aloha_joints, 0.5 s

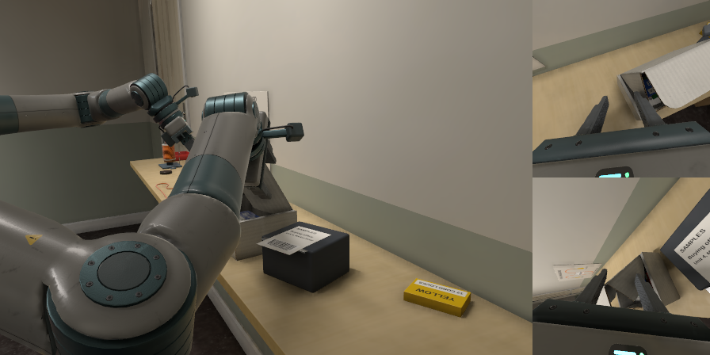R joints 64 42 -53 110 -110 55 100, 705 -75 161, 52 68 -52, -35 -38 -85, 66. L joints 88 46 -81 117 66 -74 -121, 667 159 130, 52 -23 -82, -27 -96 10, 60. Torso joints 589. Base. Camera 370 -809 336, 40 89 -21, 91 -42 -4
[1.541, 0.801, -1.416, 2.048, 1.158, -1.291, -2.107, 0.47, 1.112, 0.725, -0.932, 1.923, -1.928, 0.959, 1.753, 0.51, 0.589, 0.000, 0.000, 0.000]

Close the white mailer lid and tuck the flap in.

[1.486, 0.840, -1.459, 2.106, 1.080, -1.244, -2.067, 0.47, 0.904, 0.794, -0.911, 2.070, -2.216, 0.755, 1.746, 0.42, 0.590, 0.000, 0.000, 0.000]
